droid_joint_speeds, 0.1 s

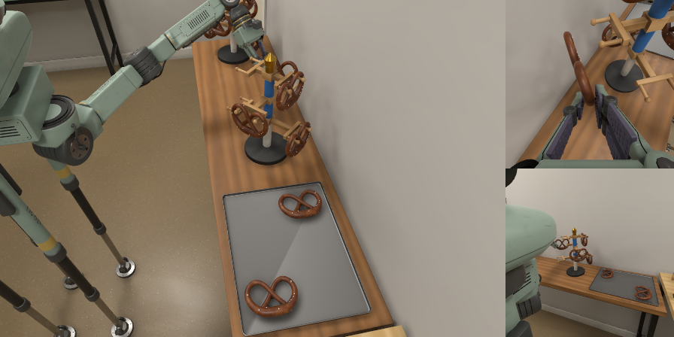R joints -59 92 58 47 73 96 67, 842 283 207, 38 -54 -75, -86 -50 -8, 17. Torso joints 604. Base. Camera 599 -762 871, 12 66 -74, 98 -19 0

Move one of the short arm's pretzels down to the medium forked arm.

[0.24, 0.02, -0.03, -0.31, -0.05, 0.06, 0.34, 0.93, 0.000, 0.000, 0.000, 0.00]
